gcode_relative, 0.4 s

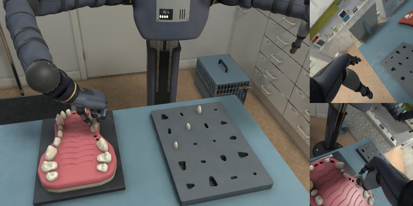R 518 -271 128, 0 0 -100, -47 88 0, 3, tips 15 34 124, 16 59 126, 7 45 65, -10 42 57, -22 41 52. L 546 273 324, 0 0 -100, -100 0 0, 96, tips 15 12 123, 21 -106 124, 4 -106 125, -13 -107 122, -28 -104 102. Base. Camera 1133 -159 682, -77 8 -63, 8 100 2

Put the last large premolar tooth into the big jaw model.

T1 G91 G1 X0.1 Y-0.8 Z-4.8 A0.2 B0.0 C0.5 S0.0
